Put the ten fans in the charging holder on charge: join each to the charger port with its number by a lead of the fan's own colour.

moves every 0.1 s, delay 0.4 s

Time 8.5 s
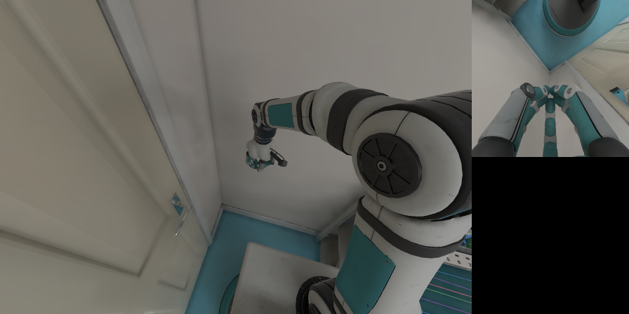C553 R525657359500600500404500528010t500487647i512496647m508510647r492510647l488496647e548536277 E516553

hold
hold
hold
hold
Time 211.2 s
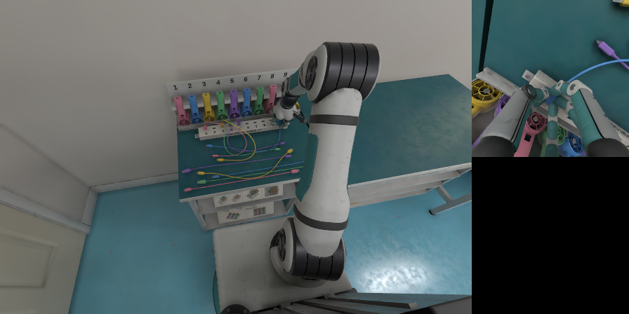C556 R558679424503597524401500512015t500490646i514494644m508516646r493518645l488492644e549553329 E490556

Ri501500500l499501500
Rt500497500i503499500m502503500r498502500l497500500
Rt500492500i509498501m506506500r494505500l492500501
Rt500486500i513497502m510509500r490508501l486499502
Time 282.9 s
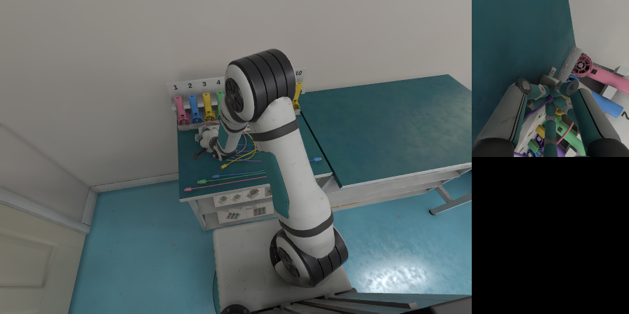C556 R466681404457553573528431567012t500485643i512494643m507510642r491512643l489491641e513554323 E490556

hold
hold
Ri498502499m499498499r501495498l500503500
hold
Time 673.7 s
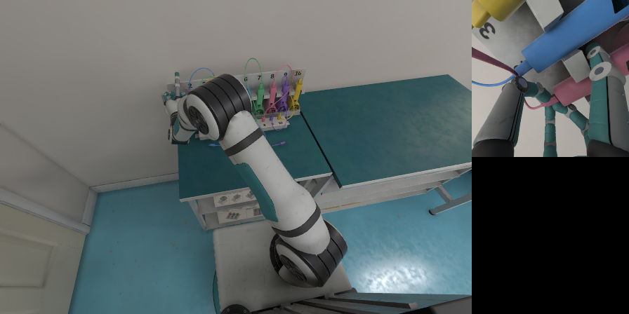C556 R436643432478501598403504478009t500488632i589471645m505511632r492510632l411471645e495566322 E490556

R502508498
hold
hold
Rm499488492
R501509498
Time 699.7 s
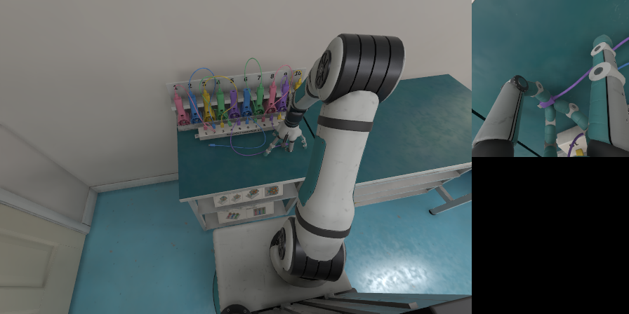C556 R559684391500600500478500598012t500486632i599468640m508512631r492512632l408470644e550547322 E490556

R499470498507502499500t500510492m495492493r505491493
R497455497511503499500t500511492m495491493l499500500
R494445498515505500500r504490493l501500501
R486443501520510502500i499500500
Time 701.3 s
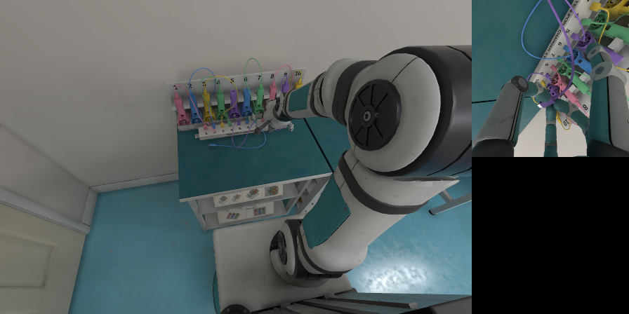C556 R539645398497577563526439575011t500487632i590471645m508511632r493512632l411471645e543530280 E490556

R490496502505503506500r503489492
R487495505507505509500
R479493509512508517500
R471492512516511523500
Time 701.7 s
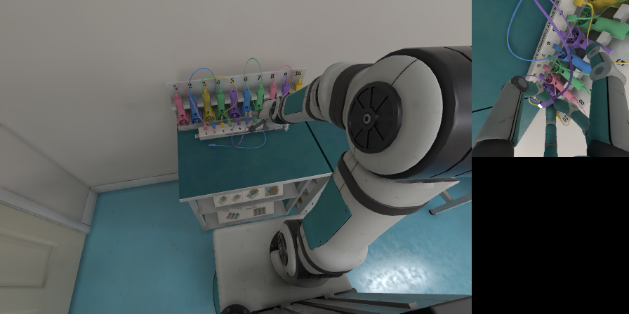C556 R536643399496572570536436568011t500487632i589471645m508511632r493512632l411471645e543530280 E490556

R467493516517512527500
R467494520518513531500
R468496524519512534500
R471500528519510535500
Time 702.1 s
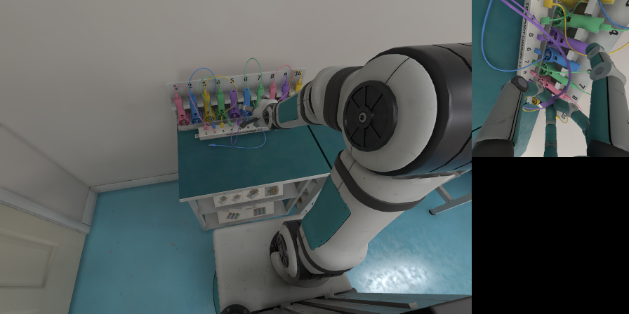C556 R527641403491560580555436554011t500487632i589471645m508511632r493512632l411471645e542530281 E490556

R474503531519508535500
R477505533519506534500t500510493m497490493
R483505532515504525500
R491504529508502512500
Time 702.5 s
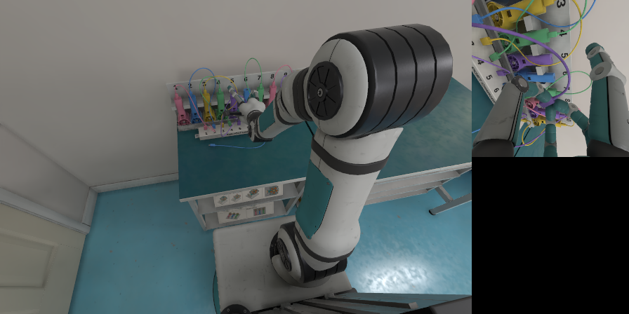C556 R513638413486530594588460526010t500487631i589471645m507511632r492511632l411471645e537534295 E490556

R496502518503500504500
R500500507
hold
hold
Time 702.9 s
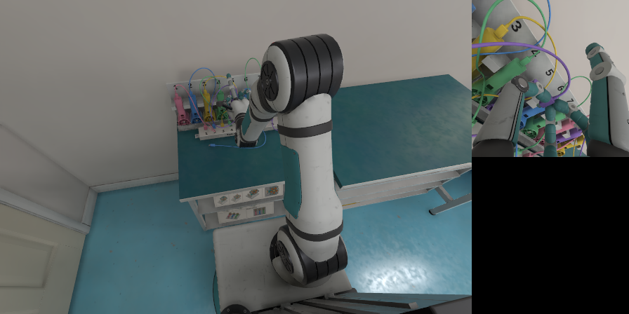C556 R504639427488502599599496513010t500487631i589471645m507511632r492511632l411471645e527546318 E490556

hold
hold
hold
R502499499
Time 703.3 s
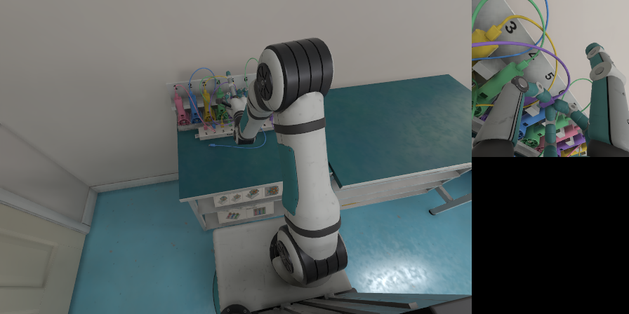C556 R503640431487501599599498513010t500487631i589471645m507511632r492511632l411471645e526549323 E490556

hold
hold
R501499501500502500500
R499498508500508499500
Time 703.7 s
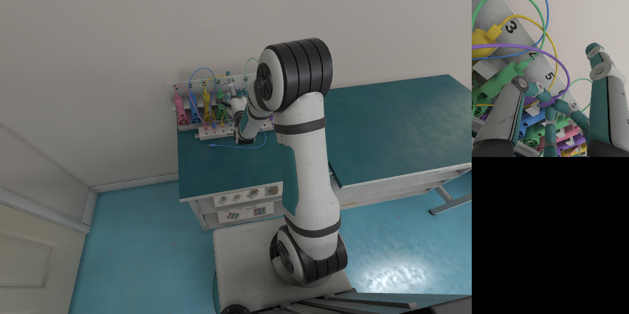C556 R503640431487501599599498513010t500487631i589471645m507511632r492511632l411471645e526549323 E490556

R496499515500513498500
R495501520500510499500m498489493
R496501522
R498500518
R499499513
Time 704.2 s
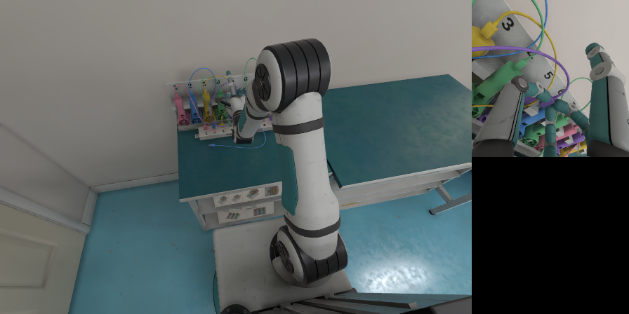C556 R503639432492501600600497508010t500487631i589471645m507511632r492511632l411471645e524550323 E490556

R500498508
Rt500511492m494491493r506492493
R501497502
hold
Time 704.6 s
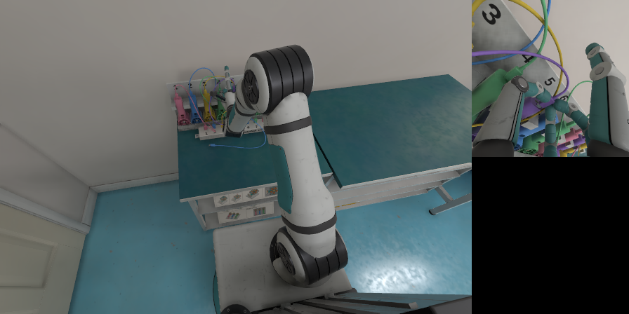C556 R501641441501501600600496499010t500487631i589471645m507511632r492511632l408470644e521554326 E490556

hold
R501497501
hold
hold
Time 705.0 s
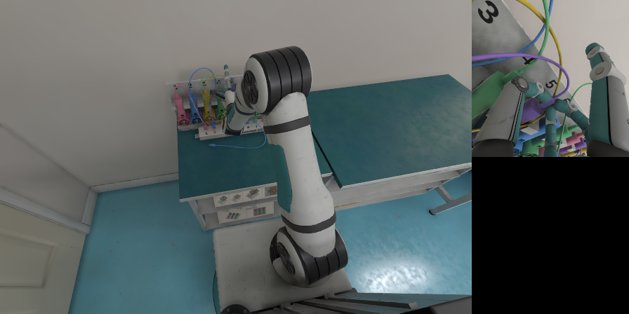C556 R501641443501502600600496499010t500488631i589471645m507511632r493511632l405470643e521555327 E490556

R501497501502496501500
R501498501502493501500
R502498502501495501500
R502499502501498500500
R501499501
R501500500
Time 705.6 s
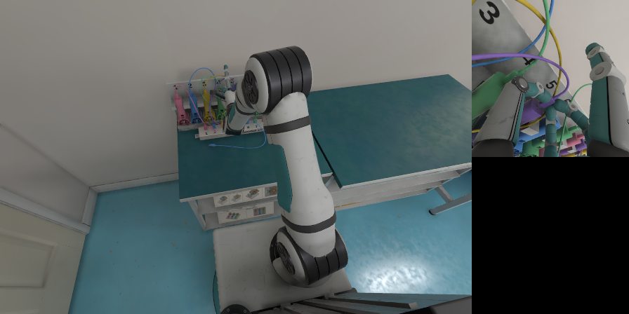C556 R501641443498502600600496502010t500488631i589471645m507511632r493512632l405470643e522555328 E490556

hold
hold
hold
hold
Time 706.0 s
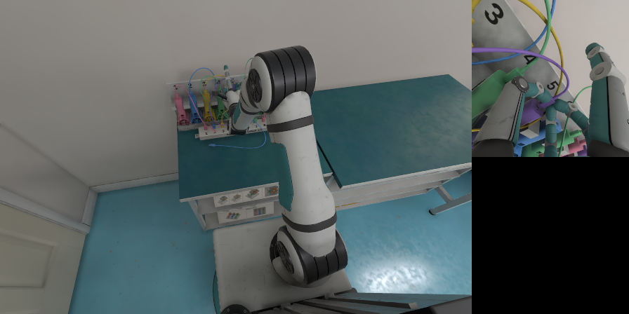C556 R501641444494501600600496506010t500488631i589471645m507511632r493512632l406470643e523555328 E490556

hold
R501500499
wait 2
R501499499
R501500499
hold
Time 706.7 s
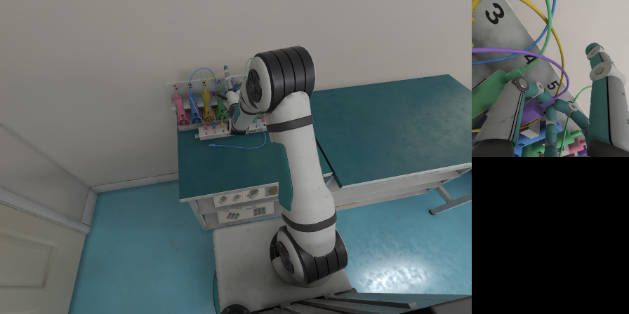C556 R501642444494501600600496506010t500488631i589471645m507511632r493512632l407470644e523556329 E490556

R501500499
hold
hold
R502501499t500512491m493489491r506489491
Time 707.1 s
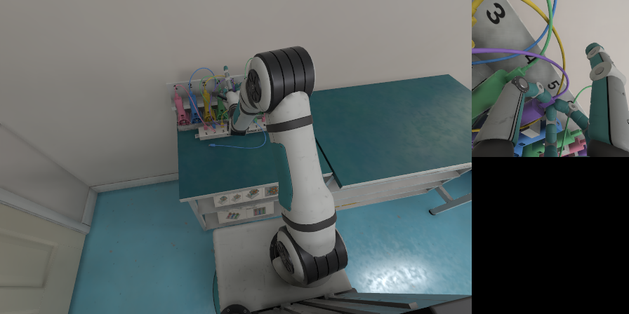C556 R500642444494501600600496506010t500488631i589471645m507511632r493512632l408470644e523556329 E490556

R502504499
R502506499
R502506499
R502506498
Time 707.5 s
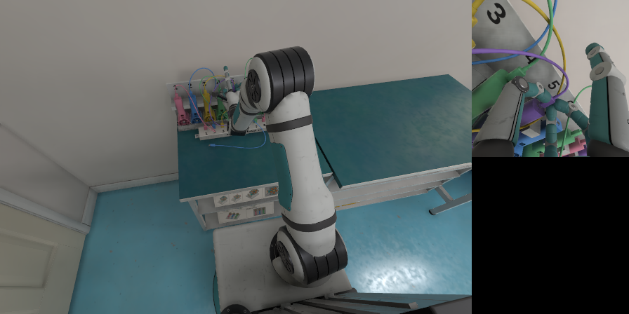C556 R500642443494501600600496506010t500488631i589471645m507511632r494512632l409470644e523556329 E490556

R503507498
R503507498
R502506498
R502506498
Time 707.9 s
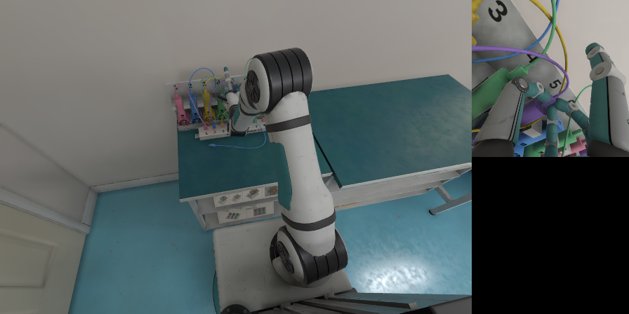C556 R500643444494500600600496506009t500488631i589471645m508511633r495512632l410470645e523557330 E490556

R503507498
R503508498
hold
R503509498
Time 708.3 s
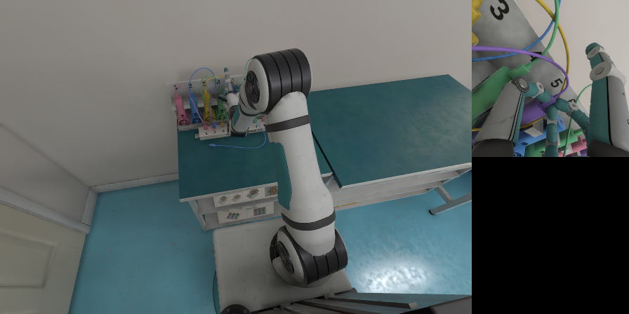C556 R501644444494500600600496506009t500488632i589471645m509511633r495512632l411470645e522557331 E490556

hold
hold
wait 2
R503509498
hold
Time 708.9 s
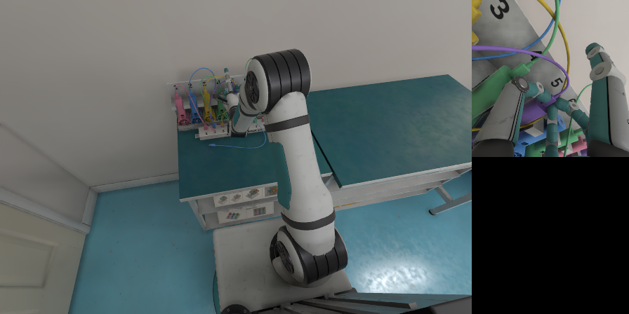C556 R501644444494499600600496506010t500488632i589471645m509511633r496511632l411470645e522558331 E490556

hold
R502504498
R502499498t500513490r504490492
R502498498t500507493i506498497m494494493r501494494l496500498
R502497498t500496498i513495492m501502497r495502498l485496491
Rt500489502i517494489m506508500r491508501l484496490
R502498498t500488502i516495489m507509501r491509502l482495487
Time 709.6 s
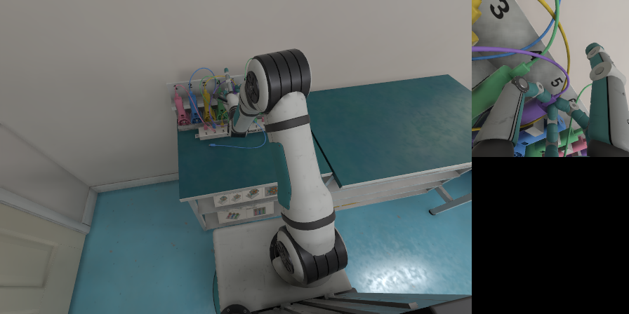C556 R501644444494500600600496506009t500488632i589471645m509511633r496511632l411470645e522557331 E490556

R502497498i513496490r493508503l488496491
R502495496t500497500r495505501l492497493
R502491491m500501500r498501500
R503486486
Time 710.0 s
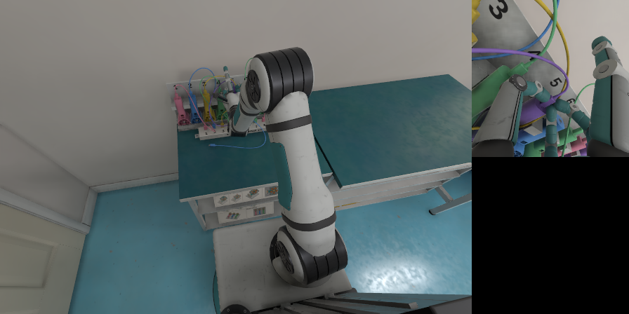C556 R501643443494501600600496506016t500483631i600467639m510513631r492513630l400467639e523556329 E490556

R505479480r501499500
R506473475
R507466470
R507462468
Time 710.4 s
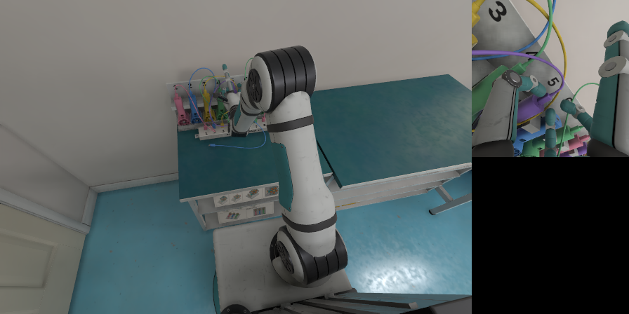C556 R501642441494501600600496506034t500475633i612464630m515520633r485521633l388463630e523555328 E490556

R507464470
R506471474
R504484484
R502494495
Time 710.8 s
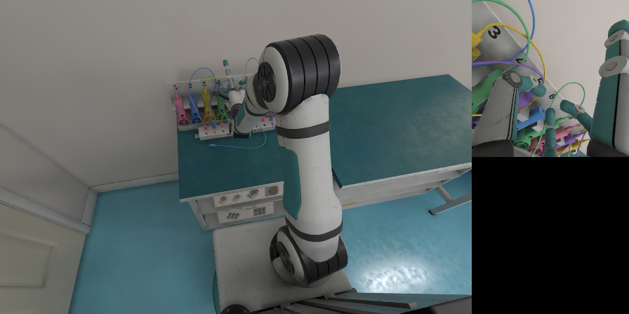C556 R503630431494500600600496506033t500475633i613463629m514520633r485520633l387463629e527545316 E490556

hold
hold
hold
hold
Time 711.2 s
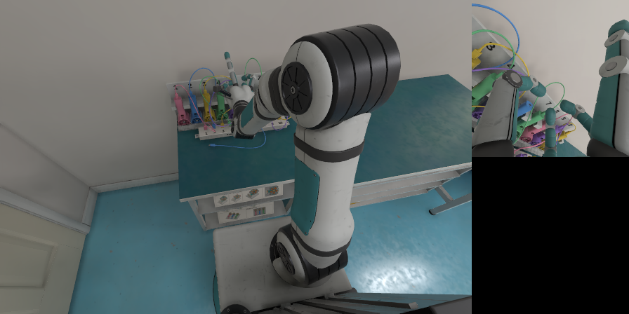C556 R505618420494501600600496506033t500475633i613463629m514520633r486520633l387463629e531536301 E490556

R503505489493497499500t500503500m498497500r502497500
R504512478484494498500t500505500m497496500r503496500
R506518467477492496500m497496500r503496500
R506524461472491494500t500501499m499498499r501499499l500500501
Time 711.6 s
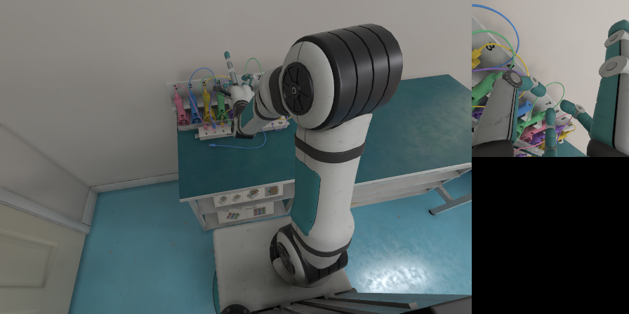C556 R505618420494501600600496506033t500475633i613463629m514520633r486520633l387463629e531536301 E490556

R506527459470490493500t500505497i496501503m497495497r503495497l503501503
R505527461470490492500t500500499i499500500m500499500r500499500l500500501
R504525467473492492500t500503498i498501502m498497498r502497498l502501502
R503523473476494491500t500499502i503499498m501501502r500501502l499500499
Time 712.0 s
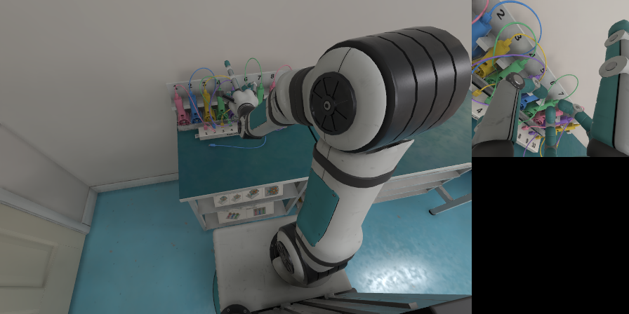C556 R506626410485527595598494517024t500480633i613463629m512517633r488516633l387463629e536532290 E490556

R502523476477493491500t500501501i501500499m499499500r501499500
R500527475474492490500t500503499i495501504m498497499r502497499l501500500
R499532474470490488500t500500501i501500499m500501501r499501501l496499496
R499535475468490485500m501502501l497499498
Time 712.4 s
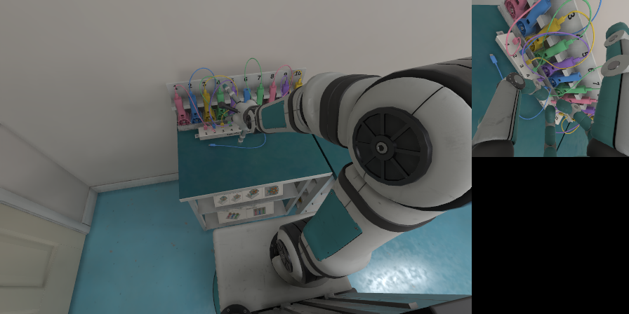C556 R508638394480565574594493533019t500482630i611464630m510514631r490514631l389464631e542530275 E490556

R498535477469490483500l495498495
R497535481470491482500
R496536486472491481500t500499500
R493538498478492483500l499500499
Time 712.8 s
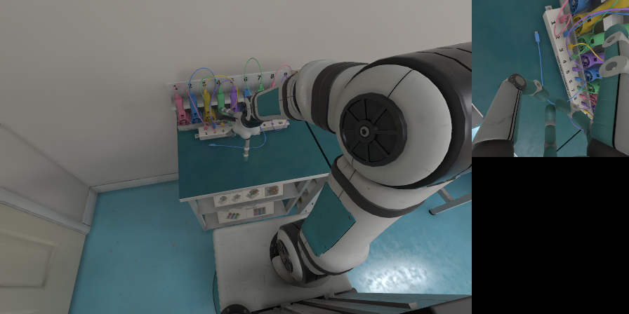C556 R508652381486591539588493548017t500483632i611464631m510513632r490514632l392465633e540530280 E490556

R491538510485494487500
R493529515492497493500
R496517515
R497507515
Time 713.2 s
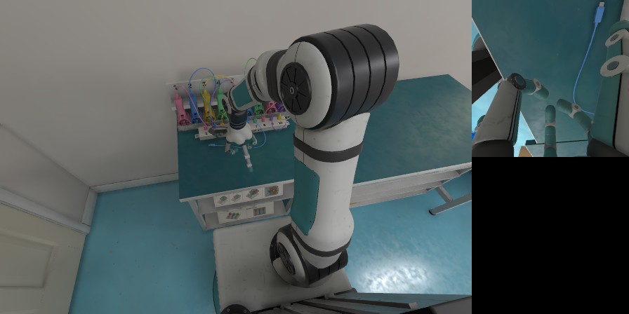C556 R507668373511599496578494562021t500482633i613464629m511515633r489515633l388463629e531536301 E490556

R497504515
R498504512
R499506508
R500506504
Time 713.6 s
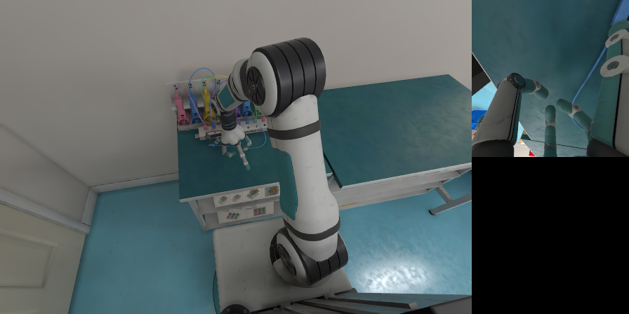C556 R504679379520597486575494566021t500481633i613464629m511515633r489515633l387463629e522548319 E490556

R501505500
R502502496
R502500493
R502499491
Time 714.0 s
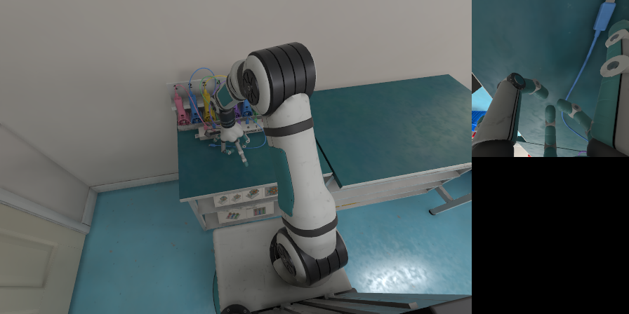C556 R503682384520597487575494566021t500481633i613464629m511515633r489515633l387463629e520551323 E490556

R503499490
R504499488
R504499487
R503499486
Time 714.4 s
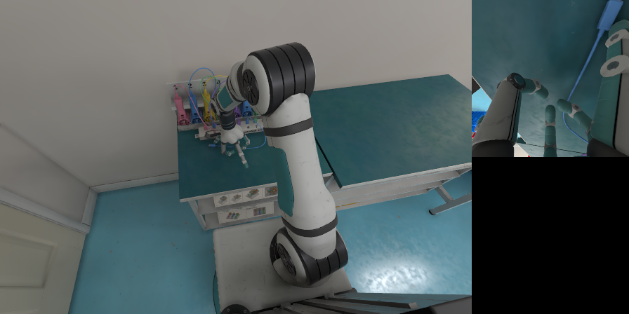C556 R503683382520597487575494566021t500481633i613464629m511515633r489515633l387463629e520552323 E490556

R503499485
R504498485
R504499486
R503499488
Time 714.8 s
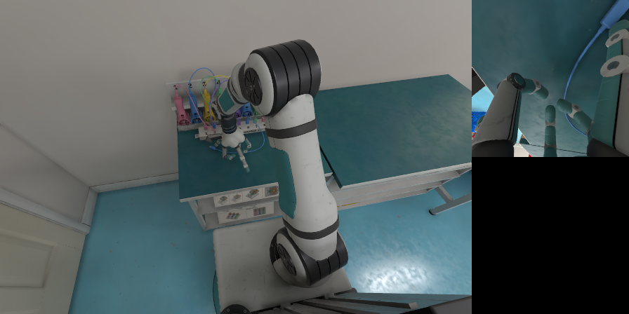C556 R504683377520597487575494566021t500481633i613464629m511515633r489515633l387463629e521549321 E490556

R503499490
R502498494
R501495498
R501490500
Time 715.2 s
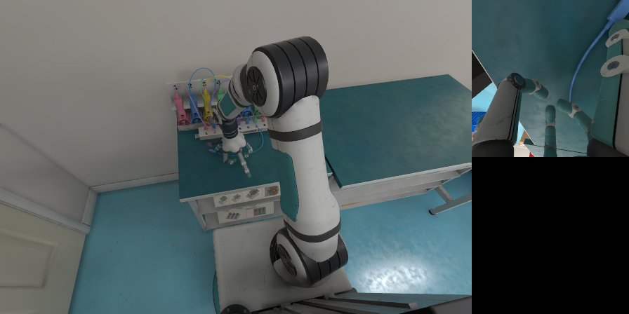C556 R505683371520597487575494566021t500481633i613464629m511515633r489515633l387463629e522547317 E490556

R500486500500499501500
R495489502500492503500
R489493504499485505500
R481494507499477507500
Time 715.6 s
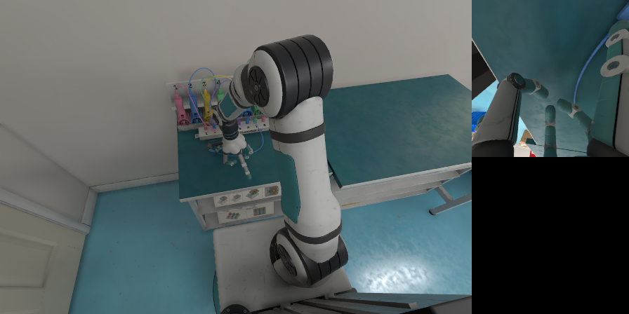C556 R506682369520597487575494566021t500481633i613464629m511515633r489515633l387463629e522545315 E490556

R476494510499470508500
R474493510500468509500
R473493510501467509500
R468491512502461510500
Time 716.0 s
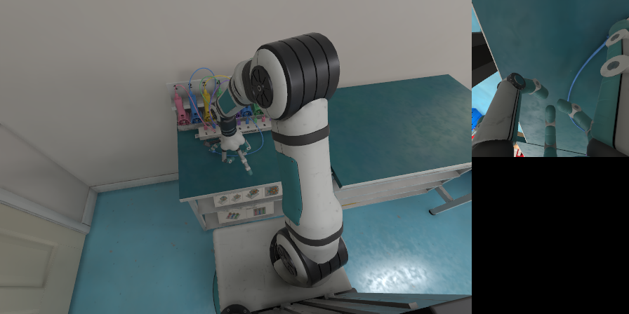C556 R502678371516598489563498577021t500481633i613464629m511515633r489515633l387463629e523544313 E490556

R467492513502458510500
R479494508502473507500
R493497502501491503500
hold
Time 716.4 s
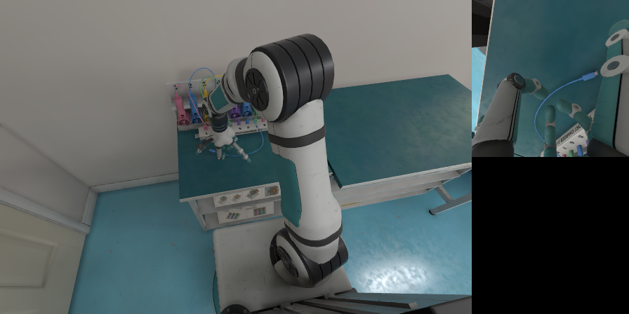C556 R489675376507600496517503598021t500481633i613464629m511515633r489515633l387463629e521544312 E490556

hold
R500504500500508500500
R498509500500515500500
R496513500500521500500
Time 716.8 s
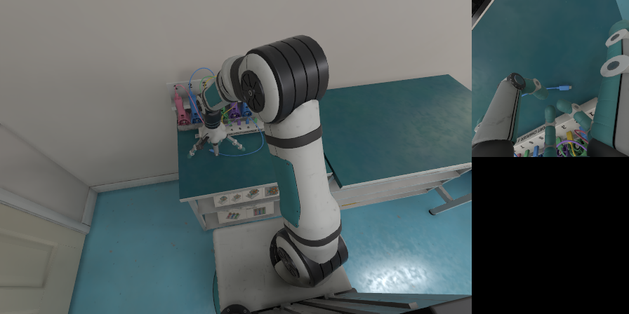C556 R481673379500600499484501599021t500481633i613464629m511515633r489515633l387463629e519544312 E490556

R495515500501526500500
R494518502501528500500
R494519504501526500500
R496516509501516500500
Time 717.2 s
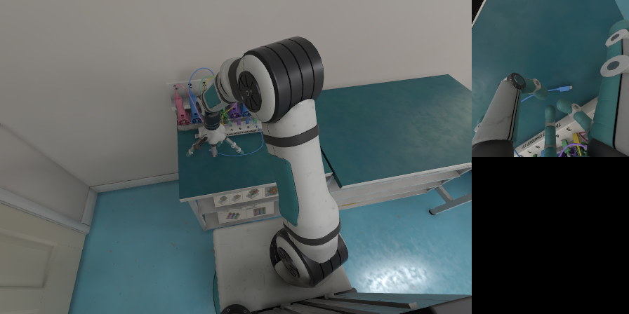C556 R480676379500600499500501600021t500481633i613464629m511515633r489515633l387463629e519545313 E490556

R498512512500506501500
R498508514
R499504512
R500503507
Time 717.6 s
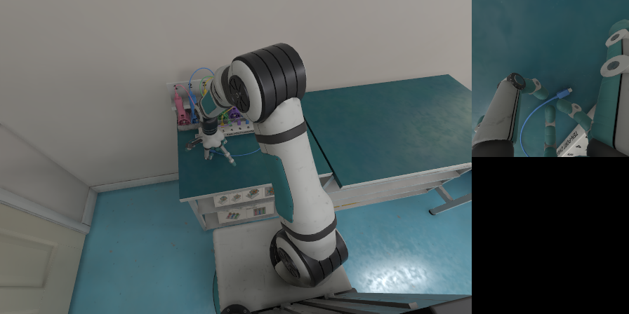C556 R477684381501600500538500593021t500481633i613464629m511515633r489515633l387463629e515550318 E490556

R500503501
R501502499
R501500499
hold
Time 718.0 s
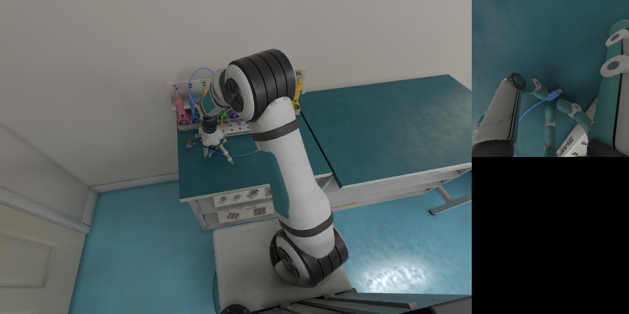C556 R476688386500600499540501592021t500481633i613464629m511515633r489515633l387463629e513554323 E490556

hold
R502500499500502500500
R503502499500504500500
R503504499
R502504499t500502500m499498500r501498500
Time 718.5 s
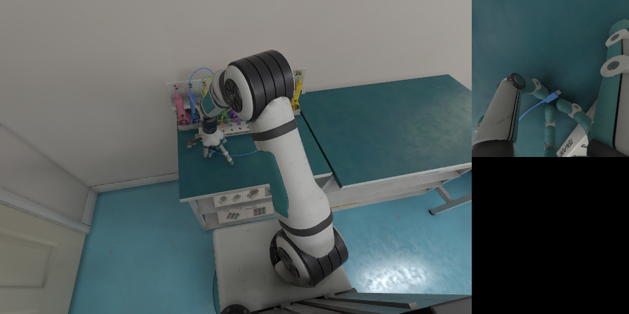C556 R476689387500600499540501592021t500481633i613464629m511515633r489515633l387463629e513555324 E490556

R501503499t500505500m497496500r503496500
R501502499m497496500r503496500
Rt500505500m497496500r503496500
Rt500499500m497496500r500500501
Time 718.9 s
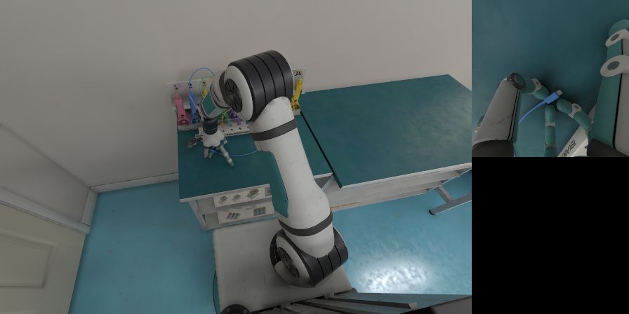C556 R477690387500600499543501590021t500481633i613464629m511515633r489515633l387463629e513556324 E490556

Rt500501499i499500501m499499499r501499499
Rt500504498i497501503m498497498r502497498l503501503
Rt500507497i494502505m498496497r504496497l505502505
R501501498t500506496i494502505m497496497l506502505
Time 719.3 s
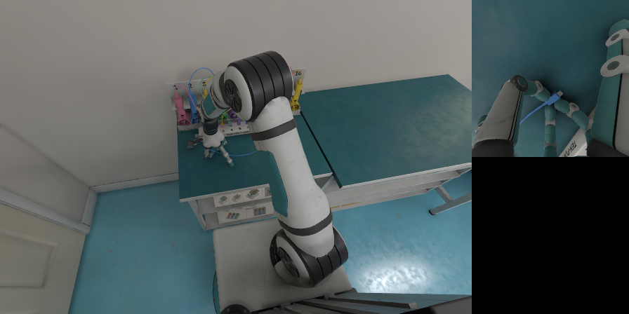C556 R477691387500600500543501590013t500486633i613464629m508512632r491512633l387463629e513556324 E490556

R501499498i494502505l506502505
R501496498i494502505l506502505
R501493497i494502505l506502505
R502490495t500505497i494502505m498496497r502496497l506502505
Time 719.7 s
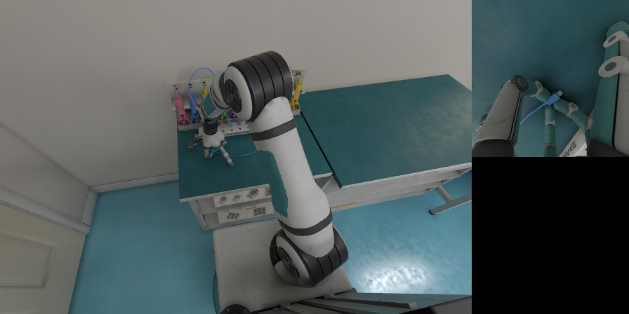C556 R477691387500600500543501590011t500486632i611464631m508511632r492511632l389464631e513556324 E490556

R503488489t500504498i493502504m498497498r502497498l506502504
R504487484i494502504
R504487482i495501503l502500501
R504488484i495501503l503501502
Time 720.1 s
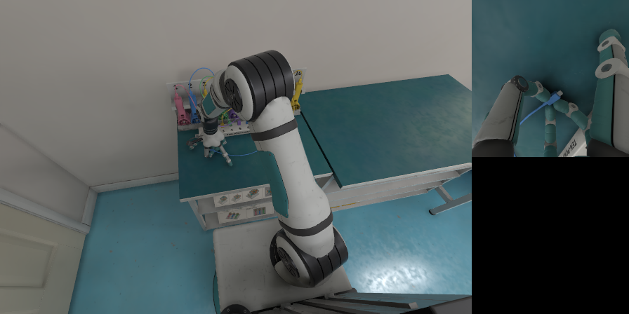C556 R477690386500600499543501590011t500486632i604467637m507511632r492511632l396466637e513555323 E490556

R503493490
hold
hold
hold
